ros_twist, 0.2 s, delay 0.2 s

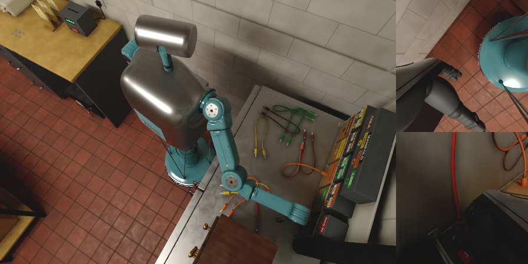R -58 -815 1095, -28 -61 -74, 84 22 -50, 3, tips 19 34 106, 18 58 108, 6 45 63. L 93 230 658, -75 -4 -66, -65 -16 75, 96, tips 15 12 123, 21 -106 124, 4 -106 125. Base. Camera -353 -504 2282, 27 28 -92, 64 -77 -5

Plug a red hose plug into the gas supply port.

right_twist: {linear: {x: 0.004, y: -0.030, z: 0.006}, angular: {x: 0.00, y: 0.00, z: 0.00}}
right_gripper: {position: 0.000}
right_thumb: {thumb_x: 0.005, thumb_y: 0.043, thumb_z: -0.034}
right_index: {index_x: 0.011, index_y: -0.031, index_z: -0.041}
right_middle: {middle_x: 0.000, middle_y: 0.000, middle_z: 0.000}
left_twist: {linear: {x: 0.000, y: 0.000, z: 0.000}, angular: {x: 0.00, y: 0.00, z: 0.00}}
left_gripper: {position: 0.096}
left_thumb: {thumb_x: 0.000, thumb_y: 0.000, thumb_z: 0.000}
left_index: {index_x: 0.000, index_y: 0.000, index_z: 0.000}
left_middle: {middle_x: 0.000, middle_y: 0.000, middle_z: 0.000}
cmd_vel: {linear: {x: 0.000, y: 0.000}, angular: {z: 0.00}}
